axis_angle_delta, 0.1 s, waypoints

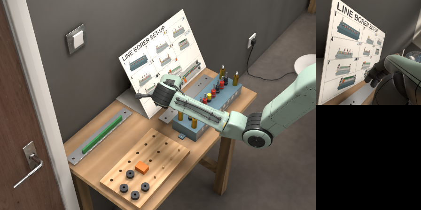R 640 -58 143, 6 -22 -97, 29 -93 23, 57, tips 19 18 149, 31 94 150, 8 94 150, -13 48 79. Base. Camera 71 1035 1426, 33 -59 -73, -87 -49 0

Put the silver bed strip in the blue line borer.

position: 3.1 -0.5 -7.8; rotation: -0.18 0.36 -0.91 0.4; gripper: 5.6; thumb: 0.0 0.0 0.0; index: 0.0 0.0 0.0; ring: 0.0 0.0 0.0
base: 0.0 0.0 0.0
